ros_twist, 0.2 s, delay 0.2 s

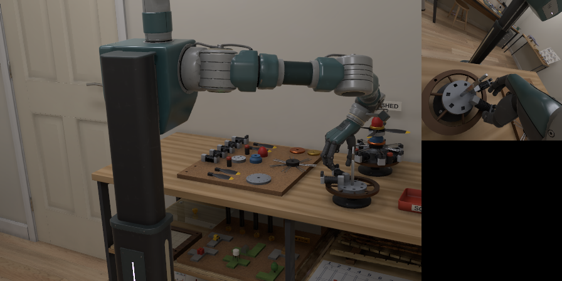R 445 -389 101, 2 3 -100, -70 71 1, 45, tips 14 17 124, 24 77 125, 7 77 126, -10 40 66, -22 39 60. Base. Camera -1135 -737 695, 85 43 -30, 43 -90 -5

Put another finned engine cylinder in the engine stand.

twist: {linear: {x: 0.054, y: 0.260, z: 0.007}, angular: {x: -0.01, y: 0.01, z: -1.18}}
gripper: {position: 0.045}
thumb: {thumb_x: 0.000, thumb_y: 0.000, thumb_z: 0.000}
index: {index_x: 0.000, index_y: 0.000, index_z: 0.000}
middle: {middle_x: 0.000, middle_y: 0.000, middle_z: 0.000}
ring: {ring_x: 0.000, ring_y: 0.000, ring_z: 0.000}
little: {little_x: 0.000, little_y: 0.000, little_z: 0.000}
cmd_vel: {linear: {x: 0.000, y: 0.000}, angular: {z: 0.00}}
